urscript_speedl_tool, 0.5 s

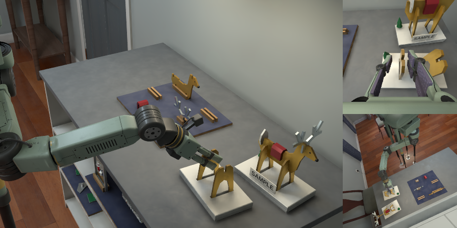R 114 763 949, 66 68 32, 43 0 -90, 39. Base. Camera 1677, 1 55 84, 100 -1 0

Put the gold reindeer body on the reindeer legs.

speedl(in_tool([0.013, 0.001, -0.027, 0.00, 0.00, 0.00]), a=5)
rq_move(166)
set_base([0.000, 0.000, 0.000])
